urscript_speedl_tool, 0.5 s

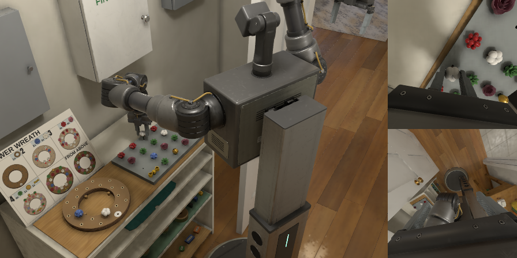R 524 545 1266, -10 99 -4, 61 2 -79, 110. L -277 1122 1404, 0 100 0, 97 0 -24, 33. Base. Camera 2031, -2 62 79, 100 3 0

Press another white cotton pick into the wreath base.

speedl(in_tool([0.000, 0.000, 0.000, 0.00, 0.00, 0.00]), a=5) # right
rq_move(0) # right
speedl(in_tool([-0.168, -0.048, -0.087, 0.00, 0.00, 0.00]), a=5) # left
rq_move(254) # left
set_base([0.000, 0.000, 0.000])
